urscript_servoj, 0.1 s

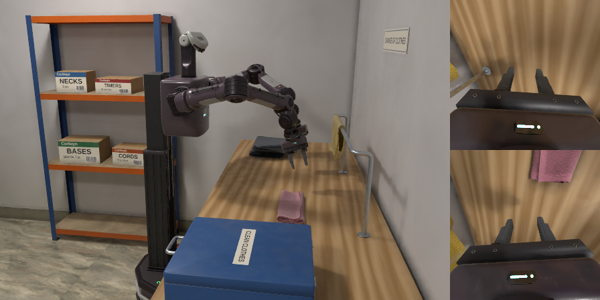R joints 109 26 -118 88 -61 4 51, 596 -128 127, 28 2 -96, -94 -19 -27, 49. L joints 109 25 -120 87 -61 4 51, 598 124 127, 28 -2 -96, -94 20 -27, 44. Torso joints 685. Base. Camera 596 -1942 674, -18 95 -26, 98 18 0
servoj([1.8958, 0.4621, -2.0673, 1.5378, -1.0728, 0.0636, 0.8857]) # right
rq_move(141) # right
servoj([1.9062, 0.4371, -2.0864, 1.5240, -1.0621, 0.0772, 0.8925]) # left
rq_move(153) # left
set_torso([0.685])
set_base([0.000, 0.000, 0.0000])

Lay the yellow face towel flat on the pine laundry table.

servoj([1.9361, 0.5408, -2.0882, 1.6486, -1.0139, -0.0223, 0.7794]) # right
servoj([1.9446, 0.5119, -2.1023, 1.6361, -0.9997, -0.0081, 0.7944]) # left
rq_move(139) # left
set_base([0.000, 0.000, 0.0003])
